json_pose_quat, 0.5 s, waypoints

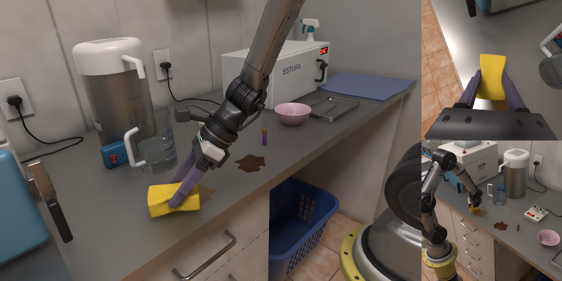R 363 156 41, 33 56 -76, 86 -51 0, 45. Camera -38 365 374, 70 -55 -45, -65 -76 -8
{"arm": {"position": [0.363, 0.156, 0.041], "rotation": [0.173, -0.815, -0.465, -0.298], "gripper": 0.045}}

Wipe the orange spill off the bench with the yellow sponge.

{"arm": {"position": [0.363, 0.146, 0.030], "rotation": [0.162, -0.826, -0.446, -0.304], "gripper": 0.044}}
